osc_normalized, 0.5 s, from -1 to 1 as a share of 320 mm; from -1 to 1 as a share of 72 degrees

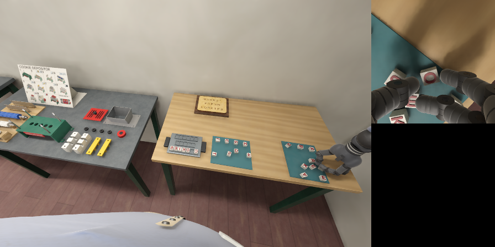R 686 -553 39, -1 -1 -100, -71 -70 1, 11, tips 0 -30 177, 15 18 178, -15 -11 160. Base. Camera 129 17 798, 60 22 -77, 34 -94 -1

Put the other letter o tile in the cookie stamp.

[-0.002, 0.000, -0.035, 0.000, 0.000, 0.000, 0.86, 0.000, 0.000, 0.000, 0.000, -0.005, 0.000, 0.000, 0.000, 0.000, 0.000, 0.000, 0.000]
